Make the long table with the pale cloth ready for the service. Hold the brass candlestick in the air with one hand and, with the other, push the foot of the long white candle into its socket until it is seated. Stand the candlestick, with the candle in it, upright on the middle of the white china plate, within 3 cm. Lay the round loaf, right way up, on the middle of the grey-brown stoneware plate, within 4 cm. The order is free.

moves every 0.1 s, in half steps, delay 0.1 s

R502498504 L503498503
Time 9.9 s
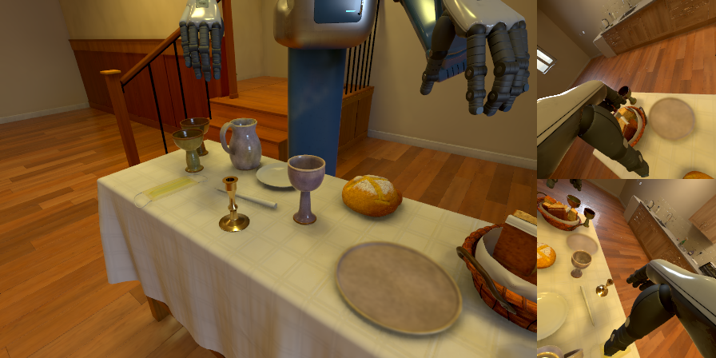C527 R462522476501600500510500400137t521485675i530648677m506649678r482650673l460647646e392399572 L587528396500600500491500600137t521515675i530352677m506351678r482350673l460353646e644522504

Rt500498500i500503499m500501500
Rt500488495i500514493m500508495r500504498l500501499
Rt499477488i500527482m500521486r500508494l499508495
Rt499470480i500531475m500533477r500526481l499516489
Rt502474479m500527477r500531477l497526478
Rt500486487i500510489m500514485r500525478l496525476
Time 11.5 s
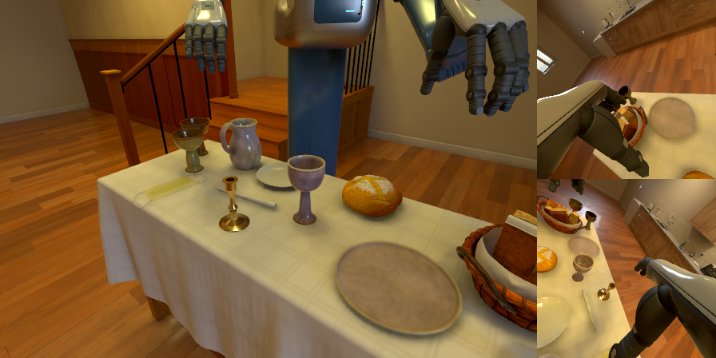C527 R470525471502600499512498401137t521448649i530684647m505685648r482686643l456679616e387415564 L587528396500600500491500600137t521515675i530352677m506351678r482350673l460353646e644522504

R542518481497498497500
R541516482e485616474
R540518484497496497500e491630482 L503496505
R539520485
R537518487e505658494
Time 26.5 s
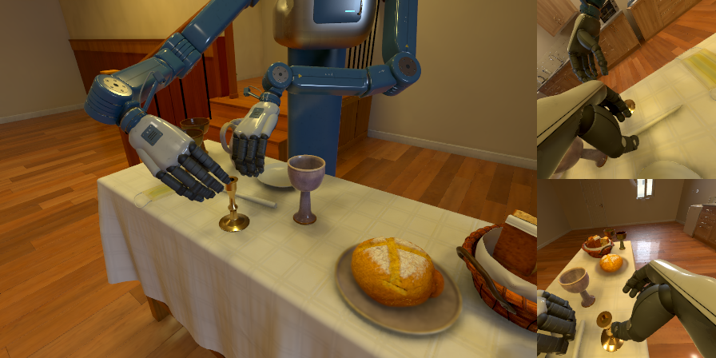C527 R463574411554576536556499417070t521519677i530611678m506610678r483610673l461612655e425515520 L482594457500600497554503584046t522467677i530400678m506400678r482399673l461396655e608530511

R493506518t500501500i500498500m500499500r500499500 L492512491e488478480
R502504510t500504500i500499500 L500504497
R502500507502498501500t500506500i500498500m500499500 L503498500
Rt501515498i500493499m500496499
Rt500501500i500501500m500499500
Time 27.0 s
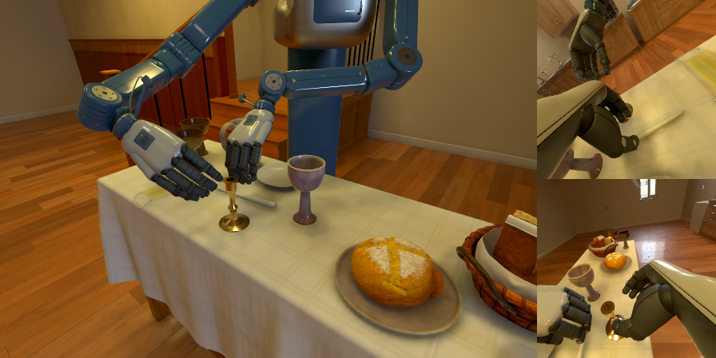C527 R461575414555574539558500418061t521525677i530606678m506608678r483609673l461612655e425515520 L479597455498600496554504584046t522467677i530400678m506400678r482399673l461396655e607528509

Rm500501500
hold
R504496501 L504498501
R507496501 L507496501
hold
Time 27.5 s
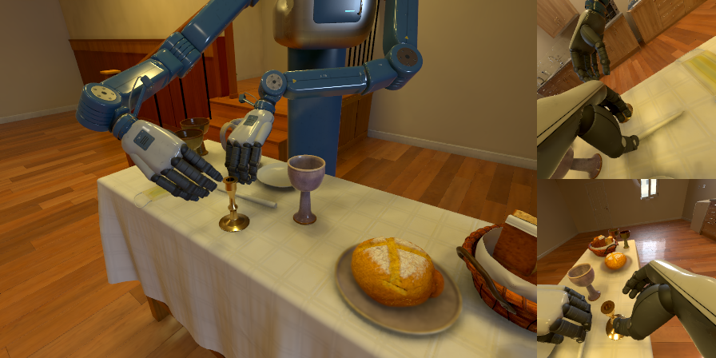C527 R461576414555574539558500419062t521525677i530608678m506608678r483609673l461612655e425515520 L479597455498600496554504584046t522467677i530400678m506400678r482399673l461396655e608528509

hold
hold
R506502508 L499506504
R514508512 L498516506
R524520518 L495530506
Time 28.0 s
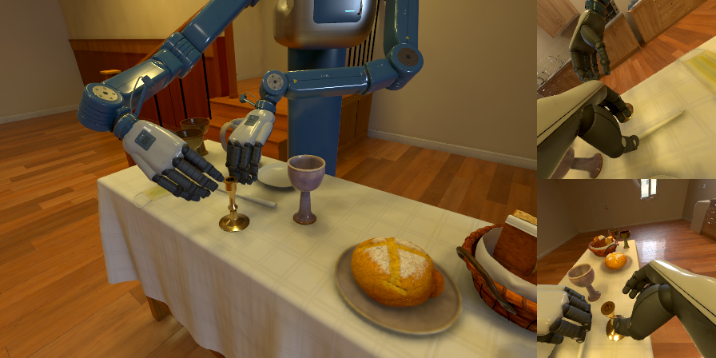C527 R462576414555574539558500418062t521525677i530608678m506608678r483609673l461612655e425516521 L479598455498600497554504584046t522467677i530400678m506400678r482399673l461396655e607529510

R532528521 L495540506
R535534524 L495546506
R533534523 L498546506e478504510
R527532520 L499540504e484502507
R523526517 L503530500
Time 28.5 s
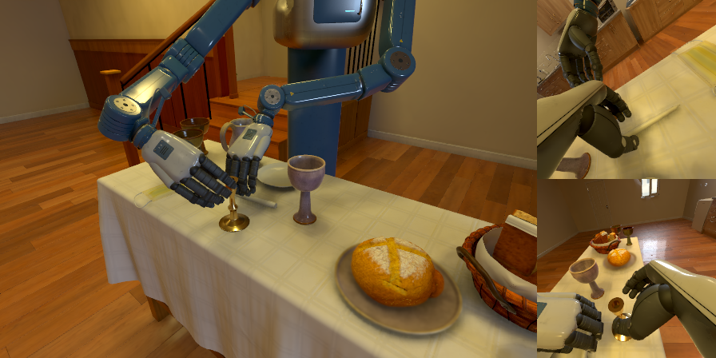C527 R469585419555574539558500418062t521525677i530608678m506608678r483609673l461612655e427521526 L478610456498600497554504584046t522467677i530400678m506400678r482399673l461396655e603531513

R517514511 L503518503
R509506508 L503508503
hold
R502498504
hold
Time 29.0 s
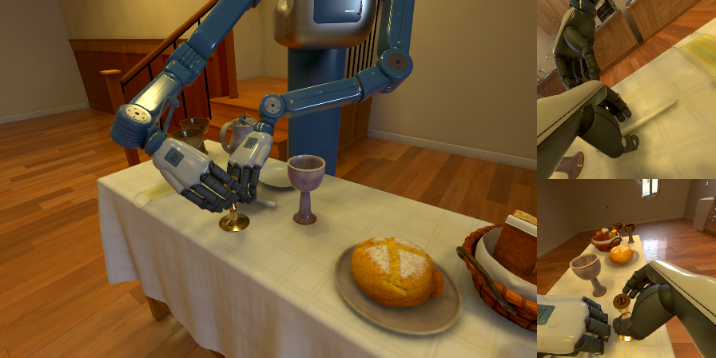C527 R472589421555574539558500418062t521525677i530608678m506608678r483609673l461612655e427523527 L478614456498600497554504584046t522467677i530400678m506400678r482399673l461396655e603532514

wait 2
L500502503
L500506503
L503508503
L503506503
L503496503
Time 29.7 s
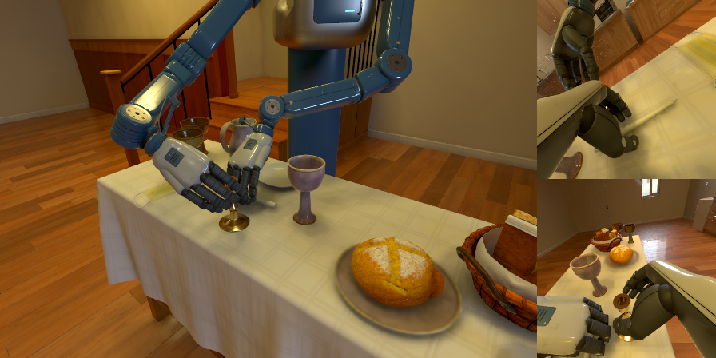C527 R472589421555574539558500418062t521525677i530608678m506608678r483609673l461612655e427523527 L478615456498600497554504584046t521467677i530400678m506400678r482399673l461396655e602532515

hold
hold
hold
hold
hold
L503502503
